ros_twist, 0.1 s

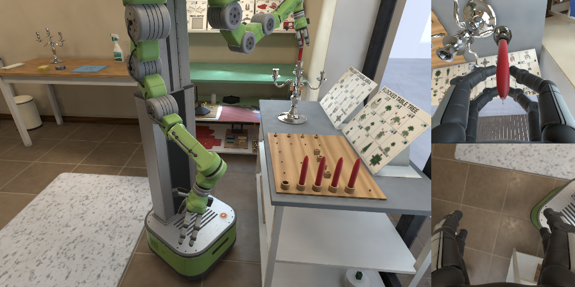R 340 -328 678, -20 -34 -92, -75 66 -8, 126, tips 18 -74 147, 18 74 147, -18 74 147, -18 -74 147. L 202 790 1135, 32 11 -94, -35 94 -1, 16, tips 19 15 146, 18 -17 146, -18 -6 143, -18 7 143. Base. Camera 850 -750 1379, -57 66 -49, 76 65 -1

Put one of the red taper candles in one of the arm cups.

right_twist: {linear: {x: 0.000, y: 0.000, z: 0.000}, angular: {x: 0.00, y: 0.00, z: 0.00}}
right_gripper: {position: 0.126}
right_thumb: {thumb_x: 0.000, thumb_y: 0.000, thumb_z: 0.000}
right_index: {index_x: 0.000, index_y: 0.000, index_z: 0.000}
right_middle: {middle_x: 0.000, middle_y: 0.000, middle_z: 0.000}
right_ring: {ring_x: 0.000, ring_y: 0.000, ring_z: 0.000}
left_twist: {linear: {x: 0.000, y: -0.001, z: -0.019}, angular: {x: 0.00, y: 0.00, z: 0.00}}
left_gripper: {position: 0.001}
left_thumb: {thumb_x: 0.000, thumb_y: 0.000, thumb_z: 0.000}
left_index: {index_x: 0.000, index_y: 0.000, index_z: 0.000}
left_middle: {middle_x: 0.000, middle_y: 0.000, middle_z: 0.000}
left_ring: {ring_x: 0.000, ring_y: 0.000, ring_z: 0.000}
cmd_vel: {linear: {x: 0.000, y: 0.000}, angular: {z: 0.00}}
